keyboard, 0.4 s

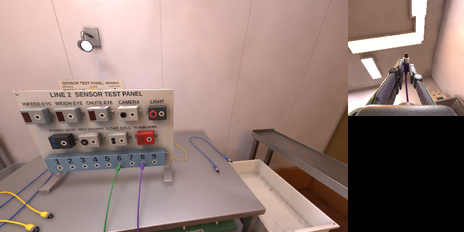R -246 -376 119, -28 -96 7, -23 14 96, 13. Base. Head -22 19. Camera 1354, 0 33 94, 100 0 0

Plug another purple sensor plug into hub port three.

> x13
